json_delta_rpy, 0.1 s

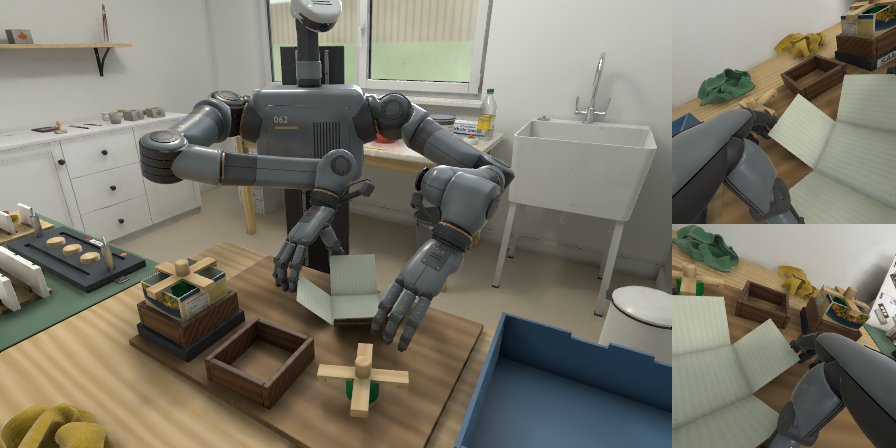R 479 46 48, 19 16 -97, 68 -73 1, 96, tips 16 -24 117, 30 117 117, 6 117 119, -19 117 115. L 604 197 51, -13 -21 -97, -84 54 -1, 96, tips 16 23 116, 30 -117 117, 6 -117 119, -19 -117 115. Camera 1181 109 467, -91 -3 -40, -3 100 -1

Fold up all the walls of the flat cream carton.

{"right": {"position": {"x": 2.0, "y": 2.2, "z": 2.8}, "rotation": {"roll": 0.3, "pitch": -0.3, "yaw": -0.1}, "thumb": {"thumb_x": -0.7, "thumb_y": 3.0, "thumb_z": 1.3}, "index": {"index_x": 0.0, "index_y": -1.6, "index_z": 0.6}, "ring": {"ring_x": 0.5, "ring_y": -2.5, "ring_z": 1.5}}, "left": {"position": {"x": -1.7, "y": -2.4, "z": 2.7}, "rotation": {"roll": -0.2, "pitch": 0.1, "yaw": 0.2}, "thumb": {"thumb_x": -0.6, "thumb_y": -3.2, "thumb_z": 1.1}, "middle": {"middle_x": 0.0, "middle_y": 1.0, "middle_z": -0.1}, "ring": {"ring_x": 0.5, "ring_y": 2.0, "ring_z": 1.5}}}
